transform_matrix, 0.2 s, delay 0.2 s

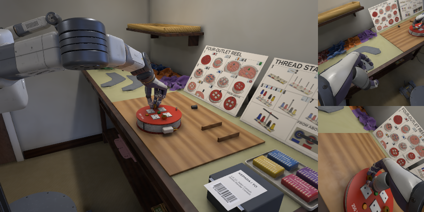R 593 -235 872, 0 0 -100, 93 37 0, 14, tips 14 32 124, 23 61 125, 6 61 125, -11 43 56, -22 42 51. L 422 359 1030, -10 -36 -93, -97 23 2, 27, tips 15 -14 124, 21 -77 125, 6 -34 76, -9 -32 67, -20 -34 61. Base. Camera 162 -966 1225, 49 78 -39, 85 -53 0
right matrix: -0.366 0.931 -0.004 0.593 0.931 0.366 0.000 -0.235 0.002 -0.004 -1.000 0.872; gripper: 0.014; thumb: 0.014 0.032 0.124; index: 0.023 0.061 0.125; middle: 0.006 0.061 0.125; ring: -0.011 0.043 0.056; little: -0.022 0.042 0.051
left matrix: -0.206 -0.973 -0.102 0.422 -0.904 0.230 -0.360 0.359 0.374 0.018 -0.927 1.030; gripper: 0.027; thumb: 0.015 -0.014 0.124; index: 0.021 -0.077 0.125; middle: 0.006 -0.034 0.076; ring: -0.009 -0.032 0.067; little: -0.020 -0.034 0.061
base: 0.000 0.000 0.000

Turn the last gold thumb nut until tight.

right matrix: 0.389 0.921 -0.003 0.593 0.921 -0.389 0.005 -0.234 0.004 -0.004 -1.000 0.872; gripper: 0.000; thumb: 0.016 0.046 0.120; index: 0.022 0.054 0.123; middle: 0.006 0.054 0.122; little: -0.022 0.041 0.051
left matrix: -0.207 -0.973 -0.101 0.422 -0.904 0.229 -0.360 0.360 0.374 0.017 -0.927 1.030; middle: 0.006 -0.034 0.077; little: -0.019 -0.034 0.062
